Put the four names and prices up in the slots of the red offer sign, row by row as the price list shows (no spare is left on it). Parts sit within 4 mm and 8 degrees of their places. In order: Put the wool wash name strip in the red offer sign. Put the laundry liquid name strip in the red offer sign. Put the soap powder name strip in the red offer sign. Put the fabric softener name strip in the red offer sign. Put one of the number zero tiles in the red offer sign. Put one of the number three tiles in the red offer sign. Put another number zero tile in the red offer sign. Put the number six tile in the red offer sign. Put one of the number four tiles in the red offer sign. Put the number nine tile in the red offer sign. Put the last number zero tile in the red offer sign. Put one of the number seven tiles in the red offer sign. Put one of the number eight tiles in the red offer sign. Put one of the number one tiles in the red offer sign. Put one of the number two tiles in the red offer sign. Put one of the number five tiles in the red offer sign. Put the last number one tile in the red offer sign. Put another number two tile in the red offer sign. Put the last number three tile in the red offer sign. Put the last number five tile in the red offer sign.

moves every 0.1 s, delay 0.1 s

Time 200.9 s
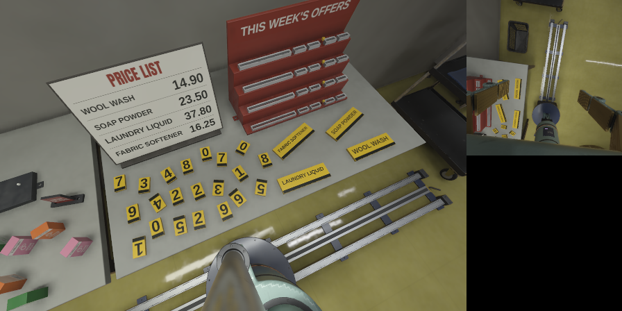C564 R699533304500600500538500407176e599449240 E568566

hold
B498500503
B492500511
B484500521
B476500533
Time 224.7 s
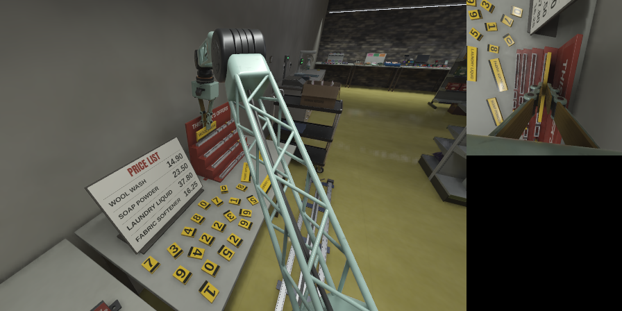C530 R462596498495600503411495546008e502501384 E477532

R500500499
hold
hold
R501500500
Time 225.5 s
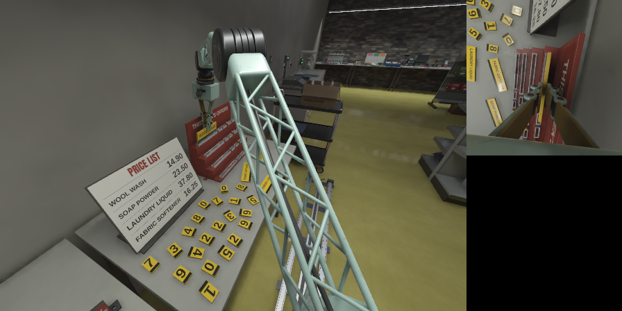C530 R462597498495600503411494546008e502501384 E477532

R500509500
R500510500
R500509500
R500506500
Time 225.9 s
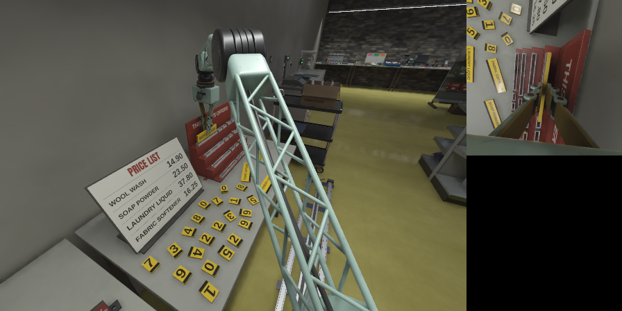C530 R462601498495600503411494546008e502501384 E477532

R500504500
hold
R500502500
hold
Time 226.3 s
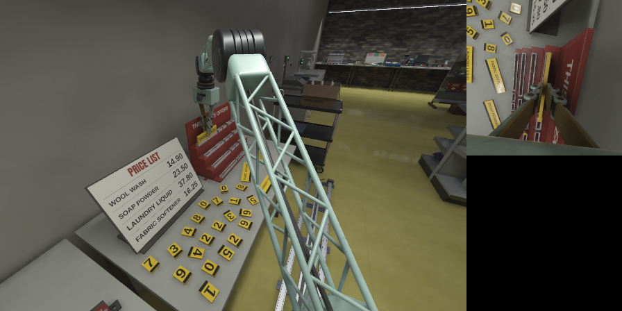C530 R462602498495600503411494546008e502502384 E477532

hold
R500502500500500500505
hold
hold
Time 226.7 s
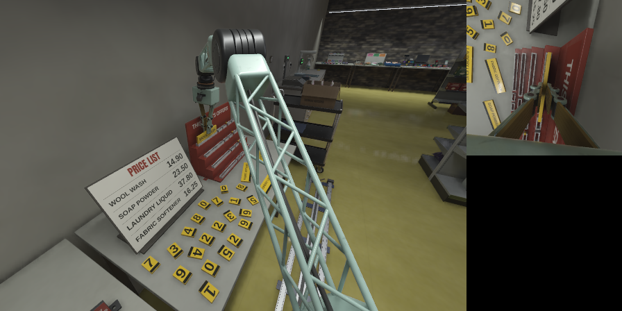C530 R462602498495600503411494546013e502502384 E477532

hold
R501498500
R501496500
R501492500
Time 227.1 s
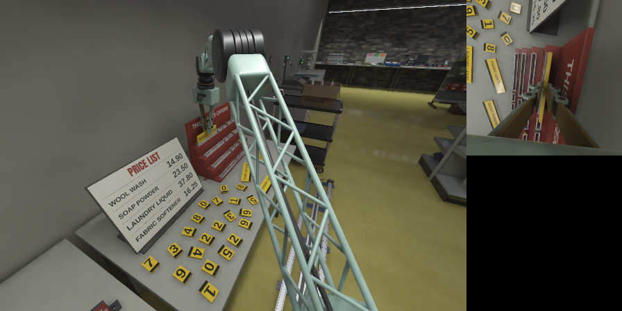C530 R462602498495600503411494546014e502502384 E477532

R501487499
R505486497
R512488494
R520496489
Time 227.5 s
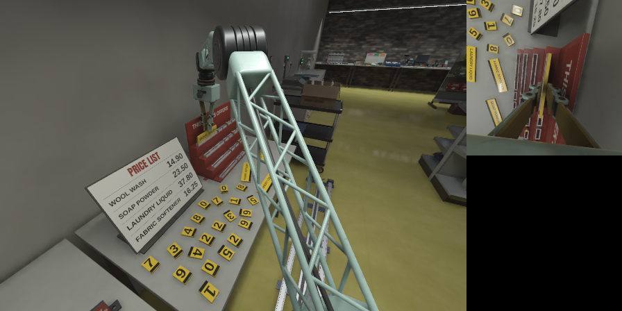C530 R463597497495600503411494546014e503500383 E477532

R529505484499501500500
R537515480499501499500
R545523476
R549529473499501499540
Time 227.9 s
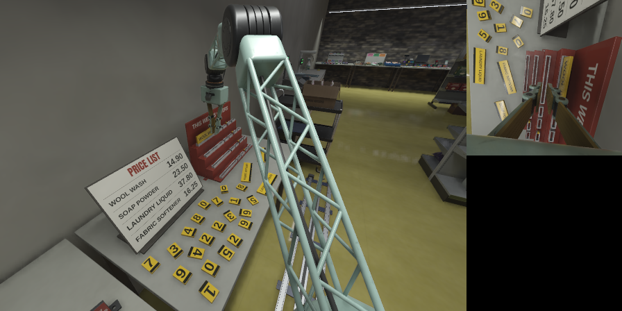C530 R476601490495600503412495547014e509491378 E477532

R550530472499501499540
R550530473499501498540
R550530473499501498540
R550530473498501498538
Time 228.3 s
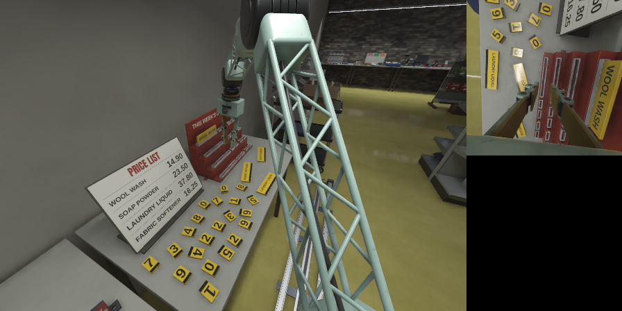C530 R497614479496600503412495548040e520482371 E477532

R550530473
R550530473
R549531473499500498500
R550530473499501497500
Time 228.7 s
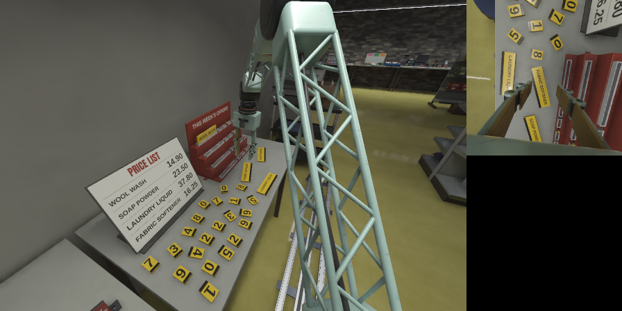C530 R518627467496600502413496549070e530478368 E477532

R550530473
R548530474498501498500
R544529476498501498500
R537527480
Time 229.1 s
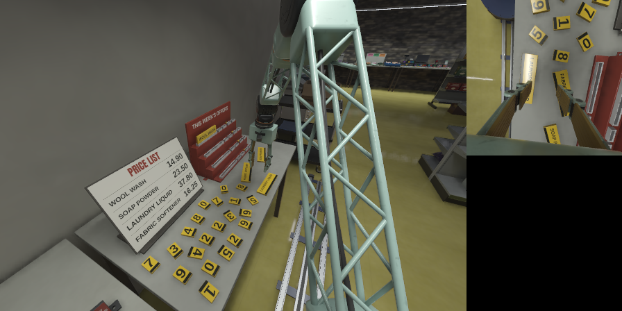C530 R538639456498600501413498550070e540476367 E477532

R529524484
R519520490499500498500
R510514494
R504508498
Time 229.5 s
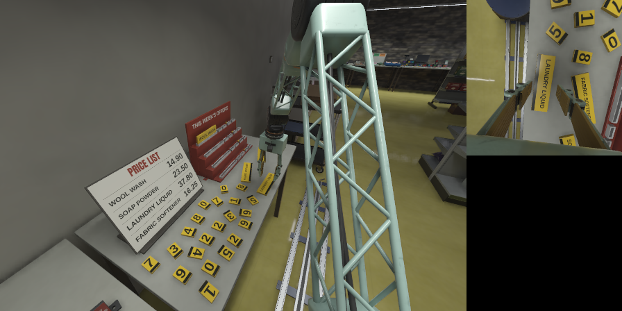C530 R548648450498600500413498550070e547478369 E477532

R501505499
R500503500
hold
hold
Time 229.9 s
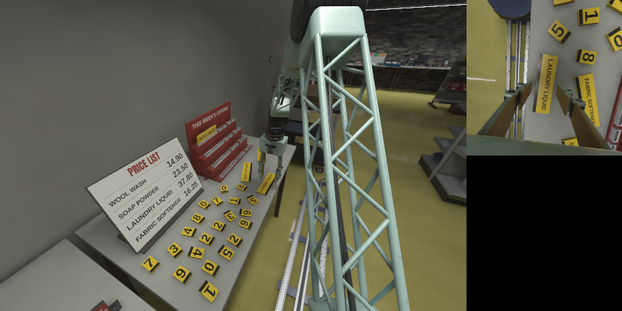C530 R550651450500600500413500550070e547479370 E477532

hold
R500503500
R500507500
R500512500
